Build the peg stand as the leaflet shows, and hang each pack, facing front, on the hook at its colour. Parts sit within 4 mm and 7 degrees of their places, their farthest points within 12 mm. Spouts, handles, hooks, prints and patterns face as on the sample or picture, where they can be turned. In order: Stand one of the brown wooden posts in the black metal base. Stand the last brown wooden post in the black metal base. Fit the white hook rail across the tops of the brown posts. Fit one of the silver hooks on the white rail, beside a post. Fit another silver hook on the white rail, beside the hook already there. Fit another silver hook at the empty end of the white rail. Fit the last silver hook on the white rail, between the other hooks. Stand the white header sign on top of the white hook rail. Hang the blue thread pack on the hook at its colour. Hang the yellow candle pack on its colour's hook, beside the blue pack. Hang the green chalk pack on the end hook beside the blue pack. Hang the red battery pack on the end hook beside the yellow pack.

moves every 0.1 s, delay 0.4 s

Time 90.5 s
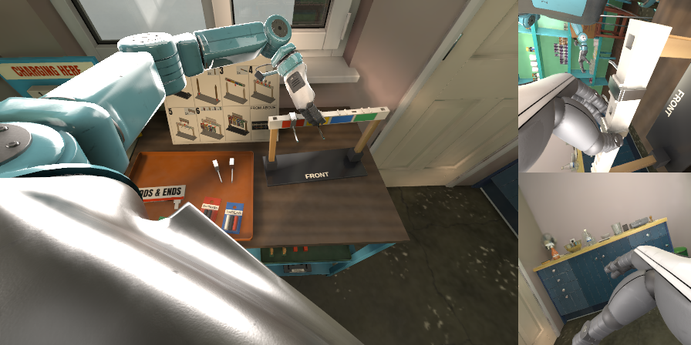C556 R626625192545534583589475462096t515488623i521606624m504606625e528580137 L541593362563578506488502599026t515477625i521437626m504437625e454549345 E538555

Lt501506500i500488500m500491500
Lt500503500i500492500
Lt500499500i500497500m500497500
Li500501500
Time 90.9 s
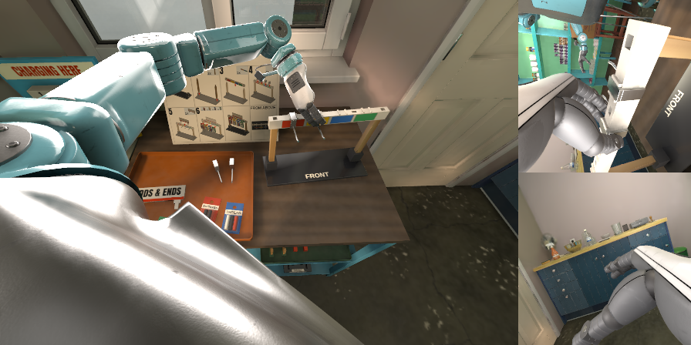C556 R626625192545534583589475462096t515488623i521606624m504606625e528580137 L541594362563578506488502599031t514479625i521434626m504433625e454549345 E538555

Lt500498500
L500500501
hold
L500500501
L500500501
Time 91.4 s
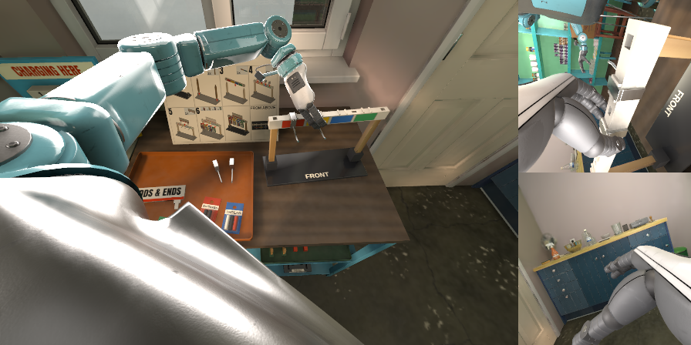C556 R626625192545534583589475462096t515488623i521606624m504606625e528580137 L541594362563578506488502599042t515482625i521425626m504425625e454549345 E538555

hold
L500500501
hold
L500500501
